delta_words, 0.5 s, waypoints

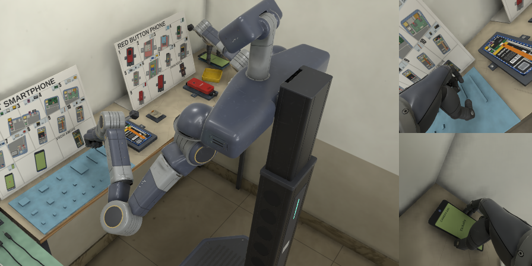R 110 1056 1839, 1 100 1, 63 -2 77, 68, tips 15 4 124, 24 87 125, 6 88 125, -10 41 63, -21 39 57. L -306 1022 1107, 0 100 0, 68 0 -74, 28, tips 16 -17 107, 16 -77 108, 6 -43 74, -10 -40 66, -22 -40 59. Base. Camera 1078, 2 64 77, 100 -4 0

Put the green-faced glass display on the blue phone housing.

R up 28 close 15t501507500i500495500m500497500r500500496l500501496 L right 0 close 1t500501500i500499500m500500500r500500500l501500500 B500500500
